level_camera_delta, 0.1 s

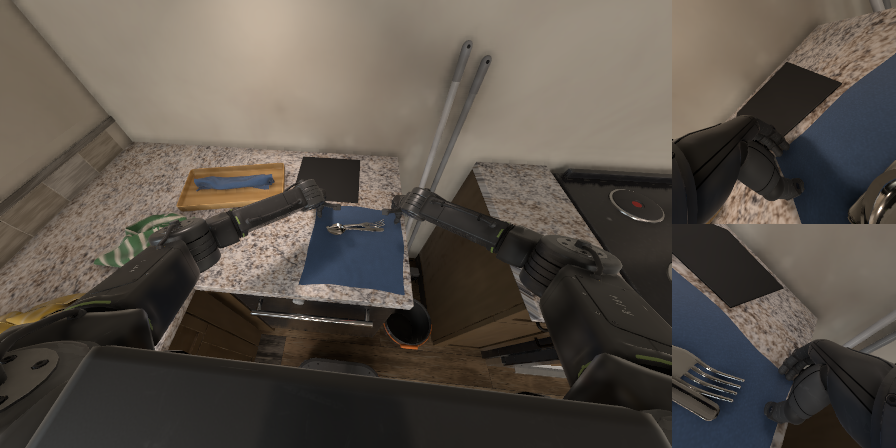R 205 614 474, 0 100 1, 5 -1 100, 38, tips 12 14 104, 18 65 105, 3 65 105, -10 65 103, -23 68 92. L -53 614 503, -1 100 1, -10 1 -99, 39, tips 13 -13 104, 18 -65 105, 3 -65 106, -10 -66 102, -23 -68 92. Base. Head 6 54. Camera 1542, 0 81 58, 100 0 0

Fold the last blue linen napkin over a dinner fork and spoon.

R500503500500500500499t500500500i500499500m500500500r500500500l500500500 L500505500t500500500i500500500m500500500r500500500l500500500 B500500500
